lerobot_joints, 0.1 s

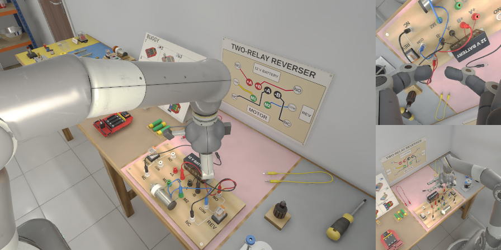R joints 51 16 46 101 -34 80 -73, 548 -99 1013, 1 2 -100, 66 75 2, 19, tips 0 -22 158, 30 122 159, 0 20 160, -30 125 157. Torso joints 649. Base. Camera 212 -388 1553, 52 54 -66, 70 -72 -3
{"j1.pos": 50.7, "j2.pos": 15.9, "j3.pos": 45.8, "j4.pos": 100.9, "j5.pos": -34.1, "j6.pos": 80.3, "j7.pos": -73.4, "grip.pos": 13, "thumb_x.pos": 0.0, "thumb_y.pos": -22.2, "thumb_z.pos": 157.7, "index_x.pos": 30.3, "index_y.pos": 122.4, "index_z.pos": 159.1, "middle_x.pos": 0.0, "middle_y.pos": 20.4, "middle_z.pos": 160.0, "ring_x.pos": -30.3, "ring_y.pos": 124.7, "ring_z.pos": 157.0, "t1.pos": 649.3, "forward.pos": 0.0, "left.pos": 0.0, "turn_left.pos": 0.0}

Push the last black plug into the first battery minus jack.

{"j1.pos": 44.6, "j2.pos": 20.6, "j3.pos": 43.4, "j4.pos": 96.3, "j5.pos": -36.5, "j6.pos": 79.6, "j7.pos": -49.4, "grip.pos": 13, "thumb_x.pos": 0.0, "thumb_y.pos": -22.4, "thumb_z.pos": 157.8, "index_x.pos": 30.3, "index_y.pos": 125.7, "index_z.pos": 155.9, "middle_x.pos": 0.0, "middle_y.pos": 20.0, "middle_z.pos": 160.2, "ring_x.pos": -30.3, "ring_y.pos": 124.3, "ring_z.pos": 157.5, "t1.pos": 649.5, "forward.pos": 0.1, "left.pos": 0.0, "turn_left.pos": 0.0}
